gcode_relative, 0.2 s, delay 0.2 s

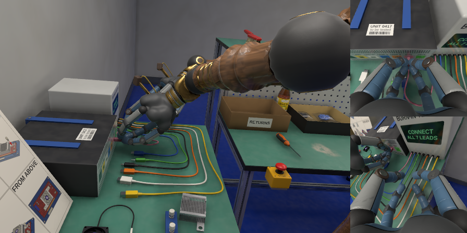R 672 -433 60, 63 54 -56, -18 -59 -78, 36, tips 0 -28 179, 28 0 179, 0 27 179, -27 0 179. L 769 -262 59, 73 -7 -68, 41 -75 52, 7, tips 0 13 179, 13 0 179, 0 -14 179, -14 0 179. Camera 745 492 454, -15 -91 -39, -99 13 8

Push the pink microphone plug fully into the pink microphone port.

T1 G91 G1 X-0.5 Y0.0 Z0.2
T2 G91 G1 X1.5 Y0.3 Z0.4 A0.0 B0.0 C0.0 S0.0
